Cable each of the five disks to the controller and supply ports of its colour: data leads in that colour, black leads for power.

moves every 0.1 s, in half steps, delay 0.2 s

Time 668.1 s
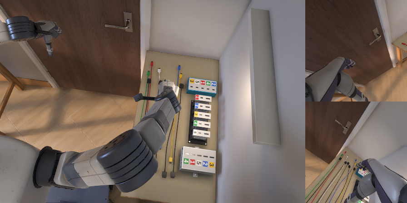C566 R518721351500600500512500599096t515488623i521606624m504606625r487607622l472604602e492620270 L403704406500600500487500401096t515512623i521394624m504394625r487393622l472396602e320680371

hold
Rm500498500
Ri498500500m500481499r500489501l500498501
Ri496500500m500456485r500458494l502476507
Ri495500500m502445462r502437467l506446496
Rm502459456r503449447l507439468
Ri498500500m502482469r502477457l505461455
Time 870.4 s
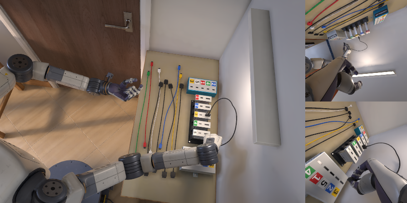C566 R580766307535593485510512599003t516534624i522553625m509552625r490543556l478542551e491747284 L491728372566426509432445547011t515471624i515435626m506456574r490460566l479461559e365720382

R515532488518496514500
R508528493511498506500
R503516497505498502500
R500508500
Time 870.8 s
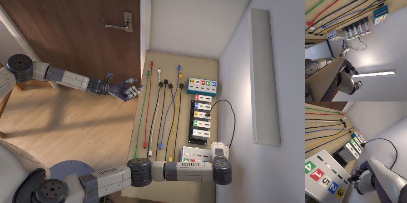C566 R584773304521598503506496600003t516534624i522553625m509552625r490543556l478542551e497742278 L491729372566426509432445547011t515471624i515435626m506456574r490460566l479461559e365721382

hold
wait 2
R499502498
R499504496502498499500
R499504496
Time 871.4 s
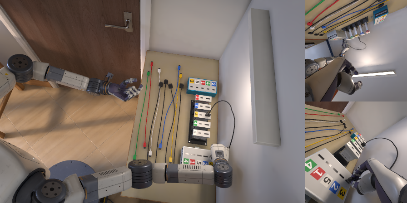C566 R584775304521598504505495600003t516534624i522553625m509552625r490543556l478542551e497742277 L491729372566426509432445547011t515471624i515435626m506456574r490460566l479461559e365721382

R499504498
R500504500
R500506500
R500508500
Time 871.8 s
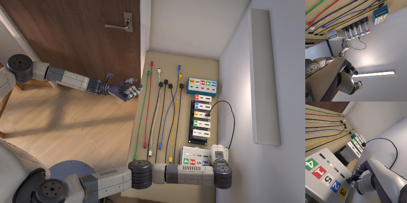C566 R584776303521598505504494600003t516534624i522553625m509552625r490543556l478542551e497743277 L491729372566426509432445547011t515471624i515435626m506456574r490460566l479461559e365721382

R502510499
R502512499
R501514497500500500500
hold
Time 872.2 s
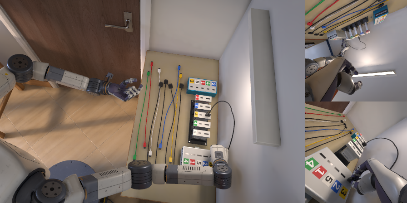C566 R584777303522598505504494600003t516534624i522553625m509552625r490543556l478542551e497743277 L491729372566426509432445547011t515471624i515435626m506456574r490460566l479461559e365721382

hold
hold
hold
hold
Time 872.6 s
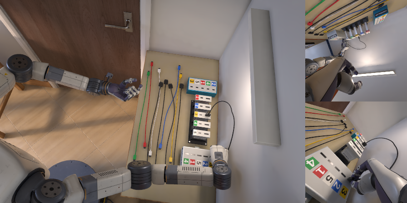C566 R584777303522597506504493600003t516534624i522553625m509552625r490543556l478542551e497743277 L491728372566426509431445547011t515471624i515435626m506456574r490460566l479461559e365721382

R501512502t504537482i496480491m496481490
R501514502t505539480i496479490m496480489
Rt505540479m496480488
R502518499i494479489m498479487
R501528497t506541478
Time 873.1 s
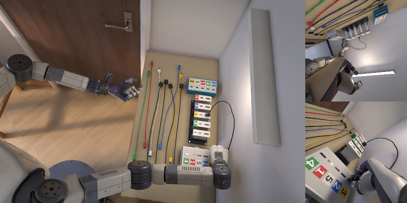C566 R584777303522597506504493600002t515534624i523552625m506551625r490543556l478542551e497743277 L491728372566426509431445547011t515471624i515435626m506456574r490460566l479461559e365721382

R502538495
R502550493i494479490
R503560492
R505566490
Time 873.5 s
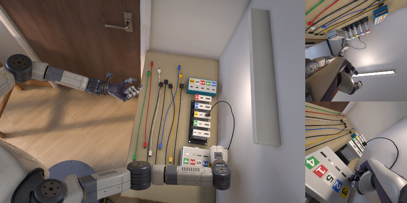C566 R584779303523597506504492600002t515534624i524552625m506551625r490543556l478542551e497744276 L490728372566425509431445547011t515471624i515435626m506456574r490460566l479461559e365721382

R506576489
R507576491
R507568491
R513514499501500502500 L517508500
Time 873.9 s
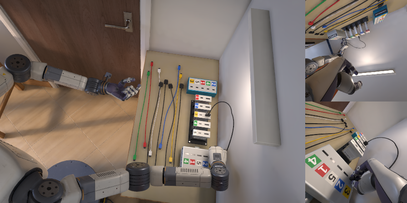C566 R584780303524597507504491600002t515536623i524554626m506552625r490543555l478542551e497744275 L489728372566425509431445547011t515471624i515435626m506456574r490460566l479461559e365721382

hold
hold
hold
hold
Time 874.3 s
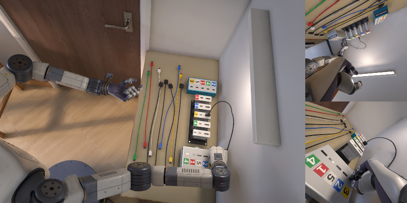C566 R584780303523597508504490599002t516536623i525554627m506553626r490543556l478542551e496745275 L491729372566426509431445547011t515471624i515435626m506456574r490460566l479461559e366721382

R510516498
R508514499
hold
R506512498
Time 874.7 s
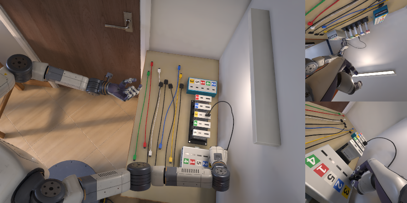C566 R584780303523597508504491599002t516536623i525554627m506553626r490543556l478542551e496744275 L491728372566425509431445547011t515471624i515435626m506456574r490460566l479461559e365721382

R504510499
hold
R504508499
R504506499
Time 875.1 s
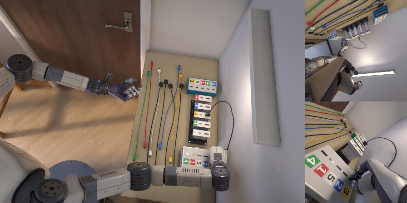C566 R584780303523597508504491599002t516536623i525554627m506553626r490543556l478542551e496745276 L491729372566426509431445547011t515471624i515435626m506456574r490460566l479461559e365721382

R504508499
R504510499t504538480
Rt503529487i495484492m499485491r500499502l500499501
Rt500510497i499499498m500500497r500498506l501499503
Rt499495501i501509499m500511499r500498509l501498507
Rt500492501i501511499m501512500l500499505
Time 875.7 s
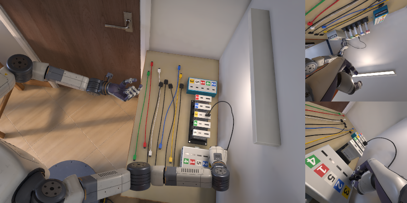C566 R584780303523597508504491599003t515536623i522555626m506554626r490542558l478541552e496745276 L491729372566426509431445547011t515471624i515435626m506456574r490460566l479461559e365721382

Rt499491501i500510499m500511500r500499506l500499503
Rt499491501i500506500m500504500r500500504l500500502
Rt499492501i500501500r500500503
R500504500t500493501i500498500m500499500r500500502l500500502
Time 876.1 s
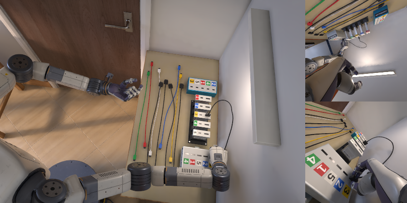C566 R584780303523597508505491599020t515531624i524566625m506566625r490540566l478539557e496745275 L491729372566426509432445547011t515471624i515435626m506456574r490460566l479461559e365721382

R487500501
R469494503t501495501l501500501
R448484505
R431474505t501502500r500500499
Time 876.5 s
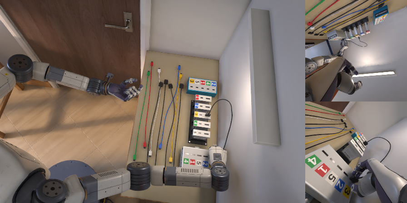C566 R582780303523597508505491599025t515525625i524565625m506565625r490540568l478539559e494747277 L492729372566426509432445547011t515471624i515435626m506456574r490460566l479461559e365721382

R417466502t500504500
R410460501r500500498e442542533
R413458497e448532531
R421460496t500501500e456524526
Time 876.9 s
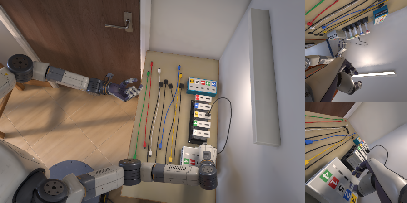C566 R566773304524597508505491599022t515528625i524565625m506565625r490540567l479539559e483757282 L491729372566426509432445547011t515471624i515435626m506456574r490460566l479461559e365721382

R438468496
R454476497
R474486499
hold
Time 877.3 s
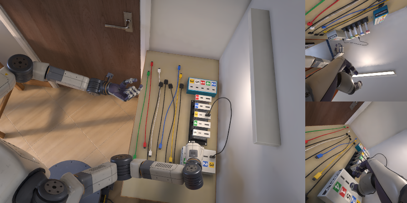C566 R553767303524597508505491599022t515528625i524565625m506565625r490540567l479539559e476761286 L491729372566426509432445547011t515471624i515435626m506456574r490460566l479461559e365721382

R500500500
hold
hold
hold
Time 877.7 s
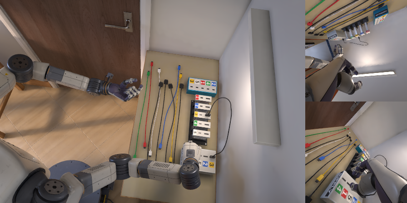C566 R552766303523597508505491599022t515528625i524565625m506565625r490540567l479539559e475761287 L491729372566426509432445547011t515471624i515435626m506456574r490460566l479461559e365721382

hold
Rt500496501i500506502m500496498
Rt500484502i498520503m499484486
Rt500470501i497532501m499480469
Rt500466498i494533497m500483460
Rt500475496i494521496m501493469
